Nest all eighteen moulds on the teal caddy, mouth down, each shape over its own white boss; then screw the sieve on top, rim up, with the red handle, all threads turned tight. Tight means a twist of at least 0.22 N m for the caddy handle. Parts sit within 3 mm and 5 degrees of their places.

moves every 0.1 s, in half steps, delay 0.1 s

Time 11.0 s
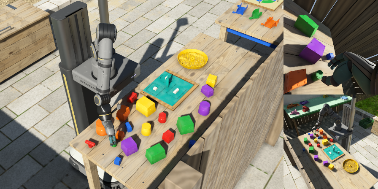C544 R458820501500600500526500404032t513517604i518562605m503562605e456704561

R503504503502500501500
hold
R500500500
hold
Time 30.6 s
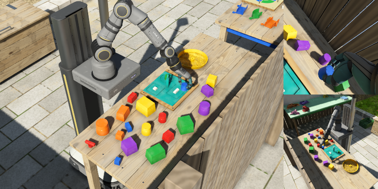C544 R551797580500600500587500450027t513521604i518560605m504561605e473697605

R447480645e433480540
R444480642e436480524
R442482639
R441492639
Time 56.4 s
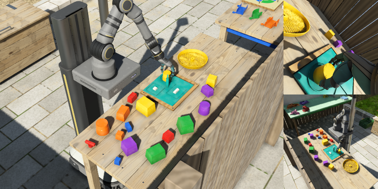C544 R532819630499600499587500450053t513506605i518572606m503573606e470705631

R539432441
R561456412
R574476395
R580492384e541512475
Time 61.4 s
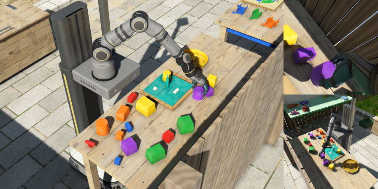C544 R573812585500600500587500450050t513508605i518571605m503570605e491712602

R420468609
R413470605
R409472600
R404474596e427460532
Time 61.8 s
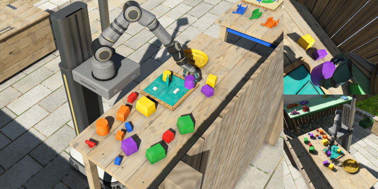C544 R561807603500600500587500450050t513508605i518571605m503570605e481704612

R399474590
R396476587
R395478583
R409488570
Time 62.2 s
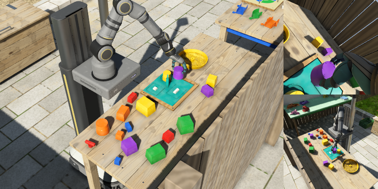C544 R545803618500600500587500450050t513508605i518571605m503570605e469698616

R427500555
R454508534
R476510518
hold
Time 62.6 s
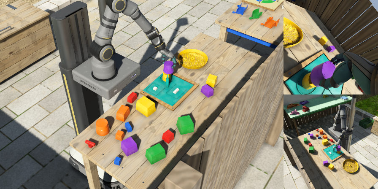C544 R532802628500600500587500450050t513508605i518571605m503570605e463695617

hold
hold
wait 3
R501498496
hold
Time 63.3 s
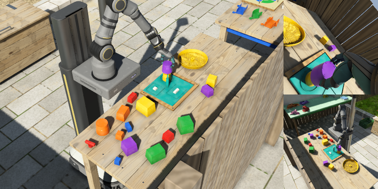C544 R531803629500600500587500450050t513508605i518571605m503570605e463695617

hold
R501500496
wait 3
R499508497
R499518497501500503500
R499536496
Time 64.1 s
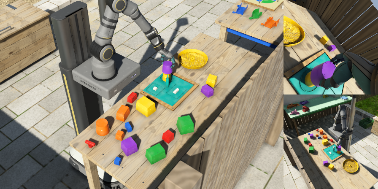C544 R532803629500600500587500450050t513508605i518571605m503570605e463696617

R501550496
R501562496499500502500e530532545
R501566498
R501558498
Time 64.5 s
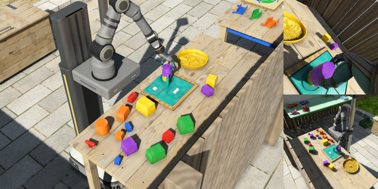C544 R532810629498600500587501450050t513508605i518571605m503570605e467699621

R499546497t500509499i499494500m501497500
R499528497t500503500i500498500m500499500
Rt500499500i500501500m500501500
R501504498t500499500i500501500m500501500
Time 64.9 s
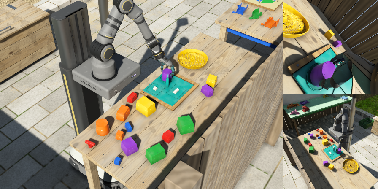C544 R531819629498600500587502450051t513507604i518571605m504571605e471703627

Rt500498500i500502500m500502500
Rt500498500i500503500m500503500
Rt500497500i500503500m500503500
Rt500498500
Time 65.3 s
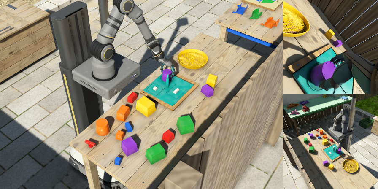C544 R532819629498600500587502450056t513504604i518574605m503573605e471704628

Rt500499500
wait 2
R499468496t500498500i500503500m500503500
R500436487500498500500
R504410459500496500500t500494500i500506500m500506500
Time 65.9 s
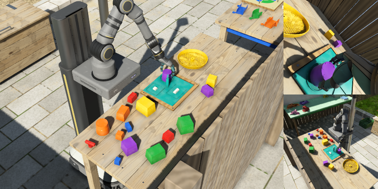C544 R532817629498600500587502450061t513502605i518576605m503576605e471703627

R509406430500492500500
R516428394501490498500
R517458369501488498500
R516484354501486498500
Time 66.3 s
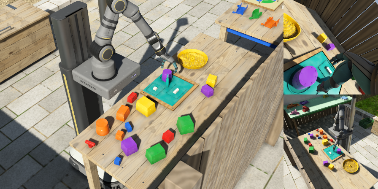C544 R533804618499600500589501454072t513497604i518581605m503581605e464695615

R509498350500486500500
R497504353500486500500
R489506359500488500500
R477508363500488500500
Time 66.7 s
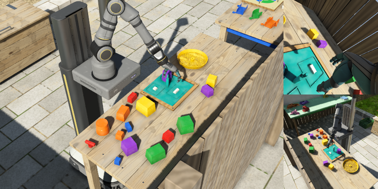C544 R535803595500600500592500461072t513497604i518581605m503581605e463694607

R470508367500488500500
R461506369500488500500
R448504369500490500500e473498416
R433504371500490500500e463500424
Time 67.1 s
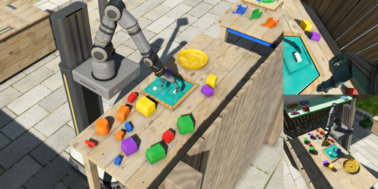C544 R531805574500600500594500467072t513497604i518581605m503581605e463693594

R415506375500490500500
R400508381500492500500
R387506392500492500500
R376506405500494500500
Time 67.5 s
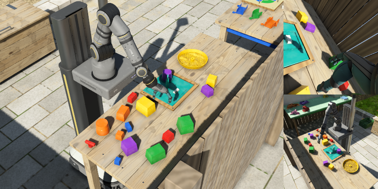C544 R518806555500600500596500471072t513497604i518581605m503581605e456693582

R368506418
R362508430500496500500
R357508441
R355506449
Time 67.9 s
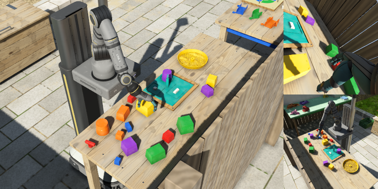C544 R498806542501600500596499474072t513497604i518581605m503581605e448693578

R352506457
R350506462
R350506464501500503500
R350506464
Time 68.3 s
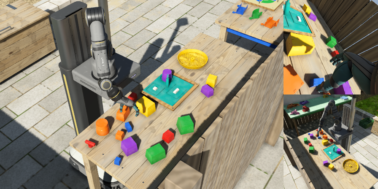C544 R474807534501600500597499474072t513497604i518581605m503581605e442693577

R352506465
R359508467
R379516473
R408520480
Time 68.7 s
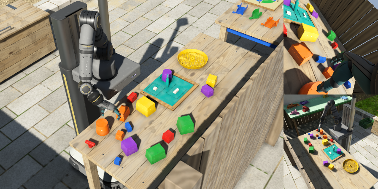C544 R451808529501600500597499474072t513497604i518581605m503581605e436695573

R443520487
R473514492
hold
hold
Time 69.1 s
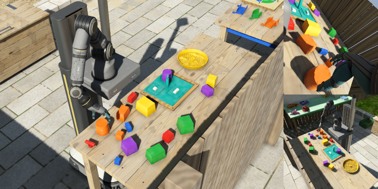C544 R442811527501600500597500474072t513497604i518581605m503581605e432698568

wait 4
R502500501
hold
R502500501
hold
hold
R500506500
R500516500
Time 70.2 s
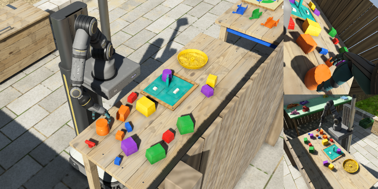C544 R442812527500600500597500474072t513497604i518581605m503581605e432698568

R500528500
R501538498t500503500i500497500m500496500e482520471
R500542500t500508500i500491500m500491500
R502540501i500496500m500496500
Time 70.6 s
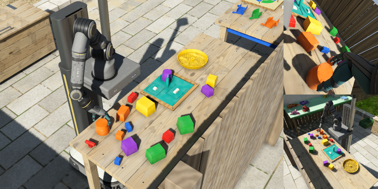C544 R442816527500600500597500474068t513498605i518580605m503579605e431700565

R502528501i500497500m500498500
Rt500509500i500494500m500497500
Rt500512500i499491500m500494500
hold
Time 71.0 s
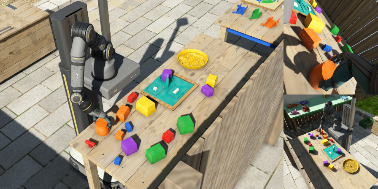C544 R442820527500600500597500474058t513504604i518575605m503575605e429703561

Rt501513500i499491500m500493500
hold
hold
Rt501514500i500492500e519504491
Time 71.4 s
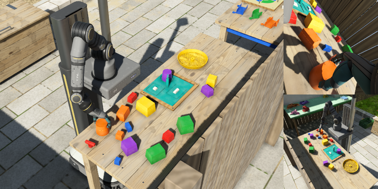C544 R442820527500600500597500474057t513504604i518573605m503574605e429703561

Re541506483
Re559508478
R501502498e568512475
Re573516474
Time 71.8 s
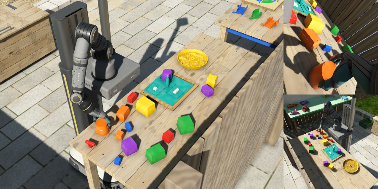C544 R442820527500600500597500474057t513504605i518573605m503574605e433703559

Re579522474
R501502498e583528475
Re587536476
Re591544476
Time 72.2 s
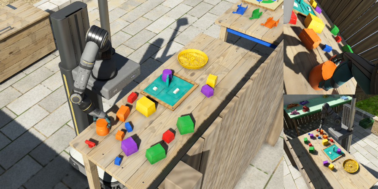C544 R442820527501600501597500474057t513504605i518573605m503574605e445706556

Re595552477
Re599564478
R503492499e586552491
R509464499e557512518
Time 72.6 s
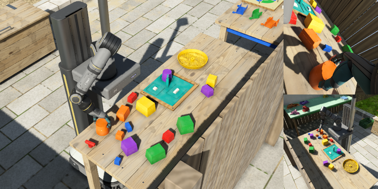C544 R442820527501600501597500474057t513504605i518573605m503574605e459713552

R524438503500500500500
R555422511504500499500t499514499
R588428521507502498500
R615446527509502497500
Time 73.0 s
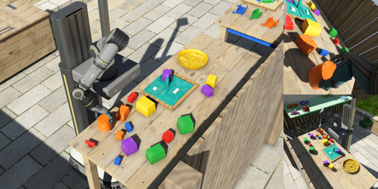C544 R447811528500600501597500474057t513504605i518573605m503574605e468711558

R630466532512502495500
R639478532512502495500e520464592
R641482533512502495500e515472586
R640484535512502495500
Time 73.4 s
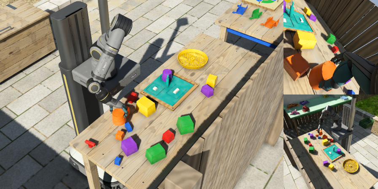C544 R467806533502600507596500473057t512504604i518573605m503574605e472702574

R639484537512504495500
R640484541512504495500
R639484545509504497500
R635484552509504497500
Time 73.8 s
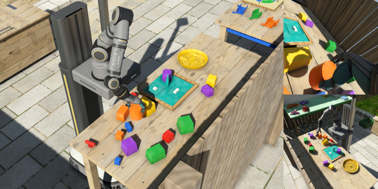C544 R489803539504599513596500471057t512504604i518573605m503574605e472699586

R630482561508504496500
R625480570508506496500e481484549
R618478580505506497500t501514500m501494499e475484547
R610478592503506499500
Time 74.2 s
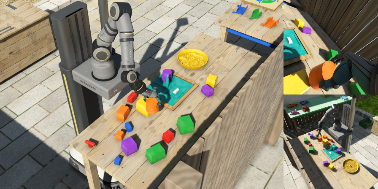C544 R510800549506598517595500469057t512504604i518573605m503574605e470696594

R600478602503506499500
R587476611500508500500
R576476620497510501500
R563476628496510501500
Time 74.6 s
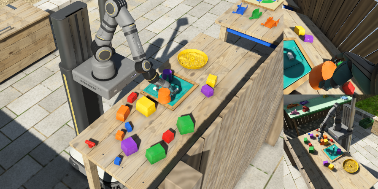C544 R526797565506598518594501465057t512504604i518573605m504574605e464693601

R549476634493510502500
R535476638492510504500
R523476641492510504500
R512476644490510505500
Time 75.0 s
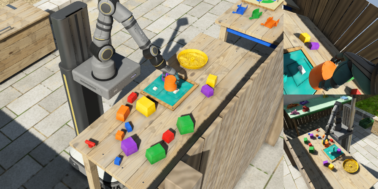C544 R534794586505599514592501460057t512504604i518573605m504574605e455690602

R502476643488510505500
R493478644488510505500
R486486642487510507500
R480504638487508507500e509512567
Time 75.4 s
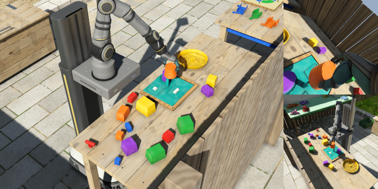C544 R535790609503600507589500455057t512504604i518573605m504574605e452690604

R481526622487508507500e517520587
R485552590
R490560553495504503500
R495550524
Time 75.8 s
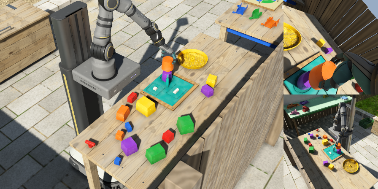C544 R532795628500600501587500451057t512504604i518573605m504574605e454692616

R498530508t502514500i499492500
R500514500
hold
hold
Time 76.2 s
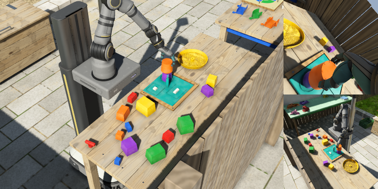C544 R531800630500600500587500450057t514504605i518573605m504574605e457695623

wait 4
R499498496t499514499
hold
hold
hold
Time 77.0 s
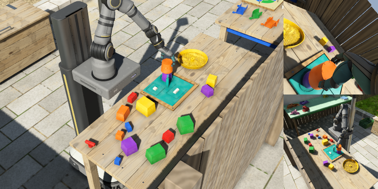C544 R531800629500600500587500450057t513504604i518573605m504574605e457695623

R501508498
R501520498497500501500
R503540499
R503556499
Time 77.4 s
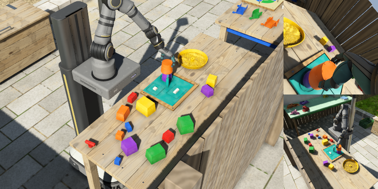C544 R532802629500600500587500450057t513504604i518573605m504574605e457696624

R501566498500500500500
R499570497
R499562497
R499550496t500511500i500494500m500496499
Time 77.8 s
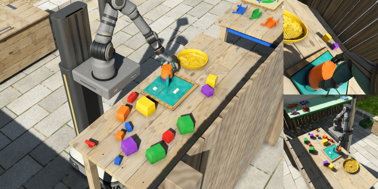C544 R532812629499600499587500450057t513504604i518573605m504574605e460702633

R501532498t500504500i500498500m500499500
Rt500499500i500501500m500501500
R501506498t500499500i500501500m500501500
Rt500498500i500502500m500502500
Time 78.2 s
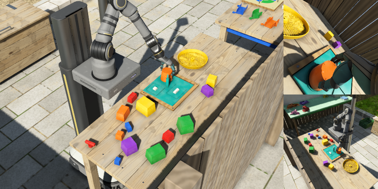C544 R532817630500600499587500450060t513502604i518575605m503575605e462707639

Rt500498500i500502500m500502500
Rt500496500i500504500m500504500
hold
Rt500498500
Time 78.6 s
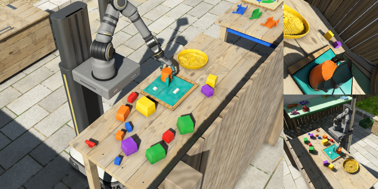C544 R532818629499600499587500450066t513499604i518578605m503578605e462707639

Rt500501500
Rt500501500
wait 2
R499468497t500498500i500502500m500502500
R499436496t500504500i500497500m500497500
R502402488t500510500i500491500m500491500
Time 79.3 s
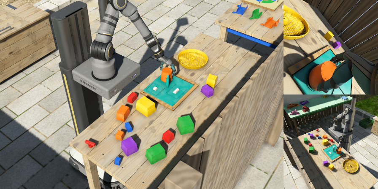C544 R532815630500600499587500450069t513498604i518580605m503580605e462706639

R502384473t500513500i500488500m500488500
R508394442t500513500i500488500m500488500
R510418407t500511500i500489500m500489500
R510452378t500504500i500498500m500499500
